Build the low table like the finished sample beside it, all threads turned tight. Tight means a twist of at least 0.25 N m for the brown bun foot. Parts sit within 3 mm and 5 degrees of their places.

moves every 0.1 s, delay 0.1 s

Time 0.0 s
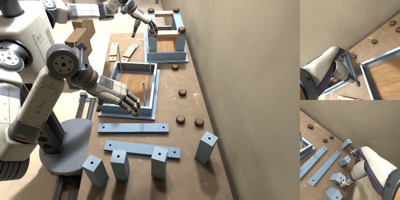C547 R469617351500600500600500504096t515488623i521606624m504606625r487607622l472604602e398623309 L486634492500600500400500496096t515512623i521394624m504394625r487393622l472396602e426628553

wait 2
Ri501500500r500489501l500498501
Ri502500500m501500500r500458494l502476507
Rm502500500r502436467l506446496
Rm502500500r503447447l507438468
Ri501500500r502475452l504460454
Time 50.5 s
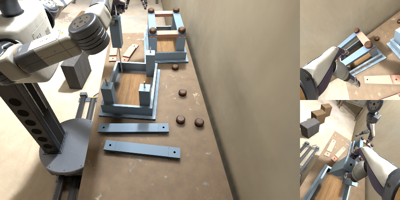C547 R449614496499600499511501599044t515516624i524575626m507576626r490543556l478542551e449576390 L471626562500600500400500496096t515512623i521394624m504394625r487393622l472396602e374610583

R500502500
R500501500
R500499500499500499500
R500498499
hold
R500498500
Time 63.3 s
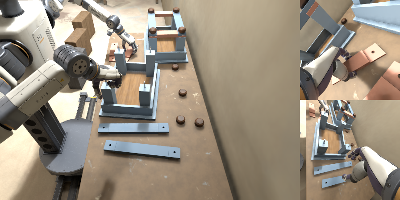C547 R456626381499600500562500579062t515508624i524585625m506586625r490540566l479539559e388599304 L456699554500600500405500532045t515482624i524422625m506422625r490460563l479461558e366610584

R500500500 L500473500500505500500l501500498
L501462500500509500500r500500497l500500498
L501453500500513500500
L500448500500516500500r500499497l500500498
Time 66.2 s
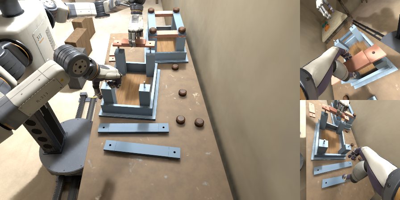C547 R456626381499600500562500579062t515508624i524585625m506586625r490540566l479539559e388599304 L472644493501600500509500600044t515483624i524424625m507424625r490458556l478459551e418629560

L501502499499500501500
L500503499499501501500e500498501
L500503500500501501500
L500503500
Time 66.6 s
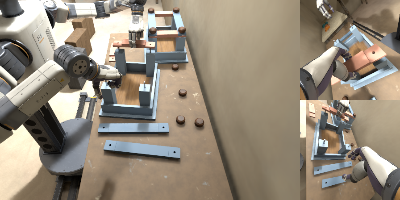C547 R456627381499600500562500579062t515508624i524585625m506586625r490540566l479539559e388599304 L472645493499600500510501599044t515483624i524424625m507424625r490458556l478459551e418629560

L500503500
L500503500
L501502501
hold
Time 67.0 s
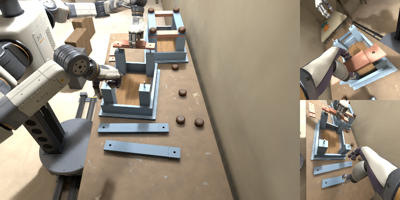C547 R456626381499600500562500579062t515508624i524585625m506586625r490540566l479539559e388599304 L472646493499600500510500599044t515483624i524424625m507424625r490458556l478459551e418629560

L500501500
L498501500
L498500499
L499500498
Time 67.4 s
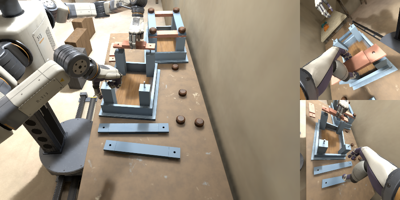C547 R456626381499600500562500579062t515508624i524585625m506586625r490540566l479539559e388599304 L472647493499600500510500599044t515483624i524424625m507424625r490458556l478459551e417629561

L501500498
L502501499m499513497r500499499l500499500
L501502500
L499503500
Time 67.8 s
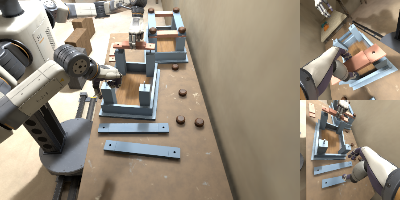C547 R456626381499600500562500579062t515508624i524585625m506586625r490540566l479539559e388599304 L472647493499600500510500599044t516483624i524424625m506424625r490458556l478459551e418629560

L499502500
hold
hold
L500501500
L500502501
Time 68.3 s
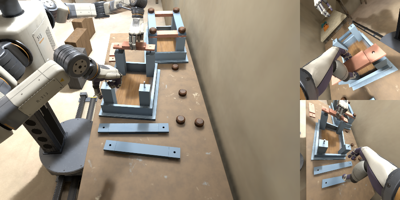C547 R456626381499600500562500579062t515508624i524585625m506586625r490540566l479539559e388599304 L472648493499600500510500599044t516483624i524424626m506424625r490457555l478458551e417630560

L500504501
L500506501
L500509501
L500510501
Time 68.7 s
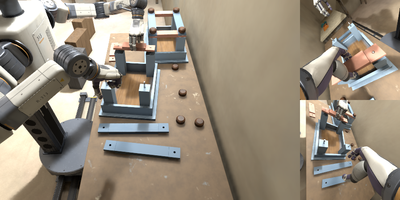C547 R456626381499600500562500579062t515508624i524585625m506586625r490540566l479539559e388599304 L472650493499600500510500599044t516483624i524424626m506424626r490457555l478458551e417630561

L500511501
L500510501
L500507501
L500505501
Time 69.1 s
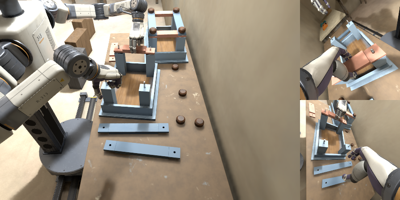C547 R456626381499600500562500579062t515508624i524585625m506586625r490540566l479539559e388599304 L472655494499600500510500599044t516483624i524424626m506424626r490457555l478458551e416632561

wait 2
Lt500486498i499507499m500507499
Lt501500500i500501500m500501500
Lt500502500i500498500m500498500
Lt500504500i500496500m500496500
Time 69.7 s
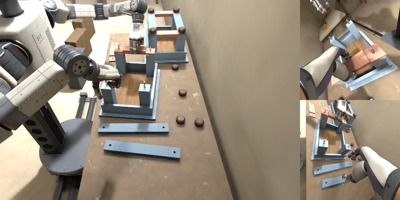C547 R456626381499600500562500579062t515508624i524585625m506586625r490540566l479539559e388599304 L472655494499600500510500599046t516484625i524423626m506423626r490457555l478458551e415633561

Lt500508500i500492500m500492500r500501502l500501501
Li500492500m500492500r500502506l501502505
Lt500504500i500496500m500496500r500501504l500501503
Lr500502504l501502505
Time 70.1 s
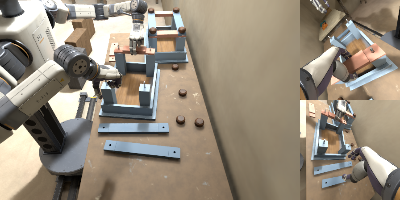C547 R456626381499600500562500579062t515508624i524585625m506586625r490540566l479539559e388599304 L472656494499600500510500599062t516491625i524414626m506415626r490459559l478459553e415633561

Li500502500r500501505l500500503
hold
L500496501500499499500r500500504l500500502
L499492501
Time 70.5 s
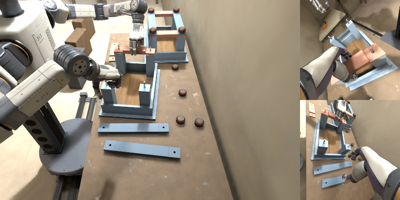C547 R456626381499600500562500579062t515508624i524585625m506586625r490540566l479539559e388599304 L472656494499600500510500599061t515491625i524416626m506415626r490460564l478460557e415633561

L497485504500497500500
L495478507500494500500l501500501
L491473512500490500500
L488471518500485500500
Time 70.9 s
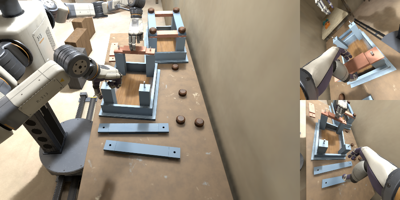C547 R456626381499600500562500579062t515508624i524585625m506586625r490540566l479539559e388599304 L470648496500600500504500600061t515491625i524416626m506415626r490460566l479460559e414630563

L485475523500483500500l500501501
L482481526500482500500
L480488529500481500500
L478494531500481500500
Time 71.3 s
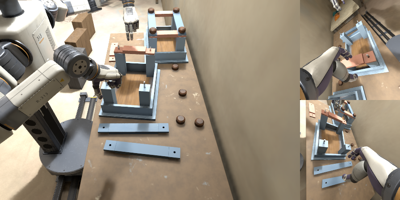C547 R456626381499600500562500579062t515508624i524585625m506586625r490540566l479539559e388599304 L463638506500600500478500598061t515491625i524416626m506415626r490460566l479461560e403624572

L478500532500481500500
L478504531500481500500
L480510530500481501500
L481516528500481501500
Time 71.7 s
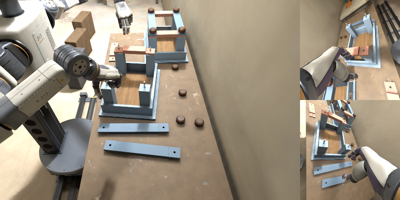C547 R456626381499600500562500579062t515508624i524585625m506586625r490540566l479539559e388599304 L454639520500600500451500587061t515491625i524416626m506415626r490460566l479461560e381615582

L483522526500481500500
L484527523500481500500
L485529522500481500500e465465495
L485530523500481499500
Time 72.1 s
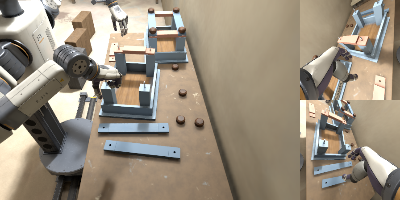C547 R456626381499600500562500579062t515508624i524585625m506586625r490540566l479539559e388599304 L447649531499600500428499570061t515491625i524416626m506415626r490460566l479461560e359597584

L485530523500481499500
L484530522501481500500
L485530522501481500500
L485530523500481500500
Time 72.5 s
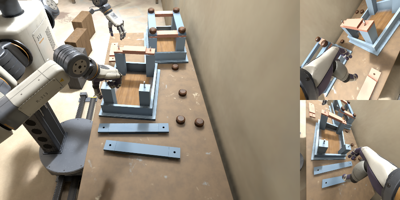C547 R456626381499600500562500579062t515508624i524585625m506586625r490540566l479539559e388599304 L440662540500600500411500547061t515491625i524416626m506415626r490460566l479461560e349585580

L485530523500481500500
L484530522500481500500
L485530521500482500500
L485530522501482500500
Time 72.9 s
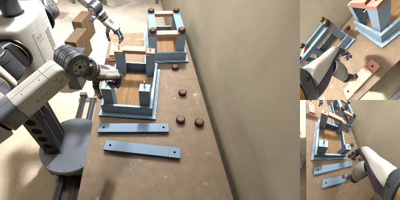C547 R456626381499600500562500579062t515508624i524585625m506586625r490540566l479539559e388599304 L433675550499600500402500520061t515491625i524416626m506415626r490460566l479461560e346580579

L487528520501483500500
L490525516501486499500
L494520511501491499500
L496514506500495500500
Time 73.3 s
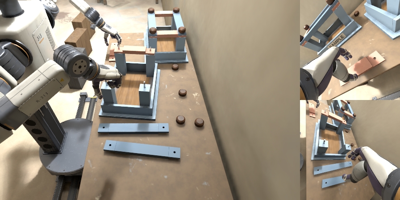C547 R456626381499600500562500579062t515508624i524585625m506586625r490540566l479539559e388599304 L428687558500600500400500498061t515491625i524416626m506415626r490460566l479461560e342588579

L498509503500497501500
hold
hold
hold
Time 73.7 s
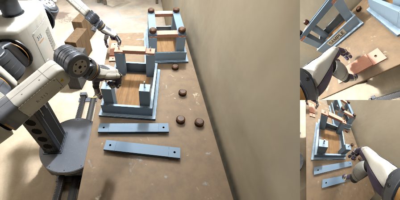C547 R456626381499600500562500579062t515508624i524585625m506586625r490540566l479539559e388599304 L427690559500600500400500494061t515491625i524416626m506415626r490460566l479461560e342591580

L499504500
L499509500
L500516500
L500520500
L499519500
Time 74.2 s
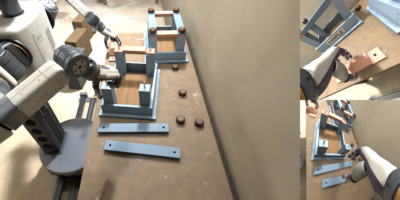C547 R456626381499600500562500579062t515508624i524585625m506586625r490540566l479539559e388599304 L427694559500600500400500494061t515491625i524416626m506415626r490460566l479461560e343593581

L499513500
L500506500
hold
hold
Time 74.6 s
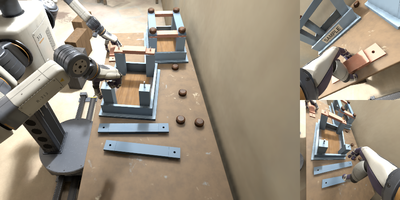C547 R456626381499600500562500579062t515508624i524585625m506586625r490540566l479539559e388599304 L427700559500600500400500494061t515491625i524416626m506415626r490460566l479461560e345597582

Lt500494500i500505500m500506500
Lt500488500i500511500m500512500
Li500512500m500513500
Lt499491500i500501500m500502500
Lt500495499i499501499m500502498l500500499
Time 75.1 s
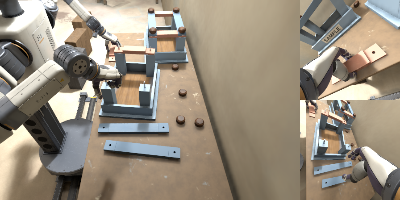C547 R456626381499600500562500579062t515508624i524585625m506586625r490540566l479539559e388599304 L427700559500600500400500494046t515485625i524423626m506423626r490460566l479461560e345597582

Lt501484497i499505498m500506497r500500497l501500498
Lt502477495i499513498m500513496l501500497
Lt502477495r500500497
L500499499t502475494i499515498m500515496r500500497l501500497
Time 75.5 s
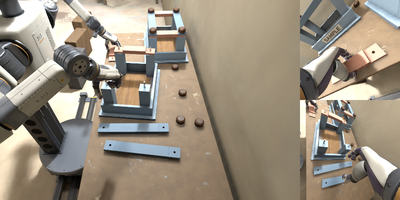C547 R456626381499600500562500579062t515508624i524585625m506586625r490540566l479539559e388599304 L427700559500600500400500494045t515483624i524423625m506423625r490460564l479461558e345597582

L500495499t502474494r500500497
L501489498l501500498
L502481493500503500500r500500497l500500498
L504473486500507499500
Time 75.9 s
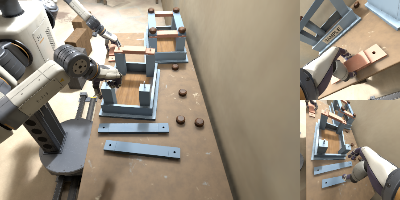C547 R456626381499600500562500579062t515508624i524585625m506586625r490540566l479539559e388599304 L427698558500600500400500494044t515483625i524424625m507424625r491460561l480461555e345596581

L506466478500510500500
L508461472500513500500r499499498l500499498e499484496
L509459467500515500500
L509458465500516500500
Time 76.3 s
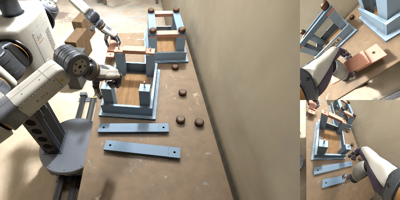C547 R456626381499600500562500579062t515508624i524585625m506586625r490540566l479539559e388599304 L430684550500600500400500508044t515483625i524424625m507424625r490460558l479461553e343589580

L509459464500517500500
L510458463499517500500r500499499l500499499
L510458463499517500500
L510459464499517500500
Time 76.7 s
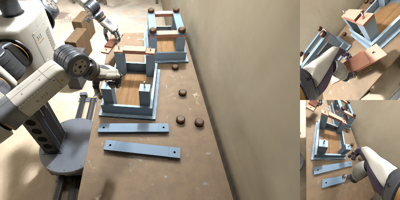C547 R456626381499600500562500579062t515508624i524585625m506586625r490540566l479539559e388599304 L434666535500600501405500532044t515483625i524424625m507424625r490459557l479460552e345584579

L511459464500516500500m499513497r500498499l500499500e518524509
L511461463500516500500
L511466460499517500500
L512475458499517500500
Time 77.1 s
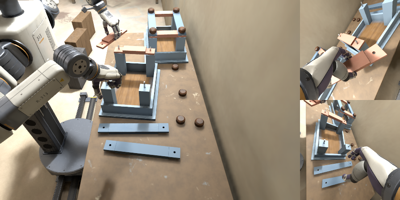C547 R456626381499600500562500579062t515508624i524585625m506586625r490540566l479539559e388599304 L438648519500600501416500554044t515483625i524424625m507424625r490457556l478458551e353593583

L514484454500516500500
L515491451500516500500e578556486
L515496447500516500500
L515499446500517500500
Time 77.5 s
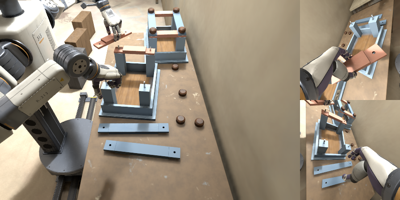C547 R456626381499600500562500579062t515508624i524585625m506586625r490540566l479539559e388599304 L443641499501600500432500573044t515483625i524424625m506424626r490457556l478458551e382616581

L514500445499517500500
L514500446499516500500
L514500446500516500500
L514499446500517500500
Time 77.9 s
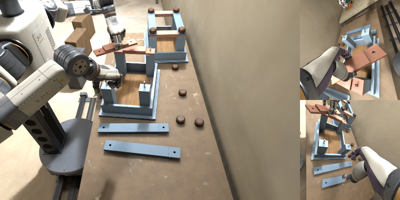C547 R456626381499600500562500579062t515508624i524585625m506586625r490540566l479539559e388599304 L450640476500600500452500588044t515483625i524424625m506424626r490457556l478458551e411628566

L515499446500517500500
L514500446500516499500
L514500447499516499500
L514499447499517500500
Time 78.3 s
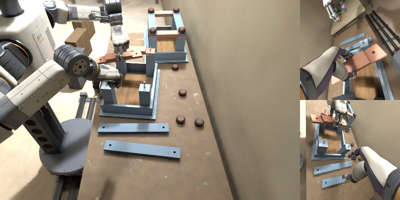C547 R456626381499600500562500579062t515508624i524585625m506586625r490540566l479539559e388599304 L456641453500600501475499597044t515483625i524424625m506424626r490457556l478458551e430631545

L514500448499516500500t503473493
L514502451499515499500
L511504459499512499500
L508505470500509500500
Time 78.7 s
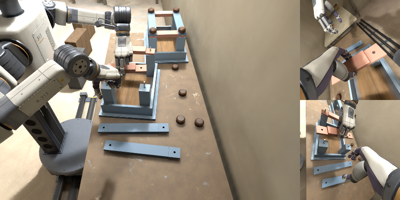C547 R456626381499600500562500579062t515508624i524585625m506586625r490540566l479539559e388599304 L462641431500600500499500600044t516483624i524424626m506424626r490457556l478458551e442630523

L505506482500506500500
L503506491
hold
hold
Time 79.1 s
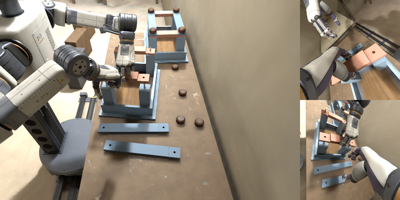C547 R456626381499600500562500579062t515508624i524585625m506586625r490540566l479539559e388599304 L465644421500600500509500600044t516483624i524424626m506424626r490457556l478458551e444630514

hold
L500501500499501500500
L501502500
L501502500
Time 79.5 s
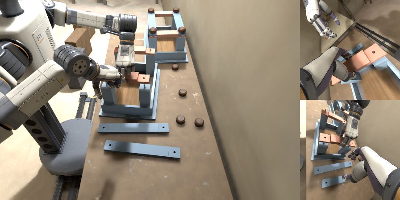C547 R456626381499600500562500579062t515508624i524585625m506586625r490540566l479539559e388599304 L465644421500600499509501600044t516483624i524424626m506424626r490457556l478458551e444630514

L501503500500500499500
L500504500
L500504500
L500503500
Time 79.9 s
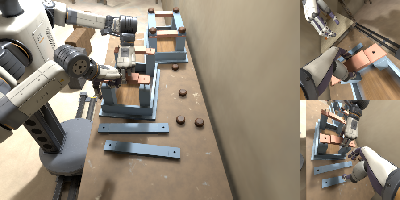C547 R456626381499600500562500579062t515508624i524585625m506586625r490540566l479539559e388599304 L465646421501600499510501600044t516483624i524424626m506424626r490457556l478458551e443631514

L500503500
L501502500
L501501501
L500500501
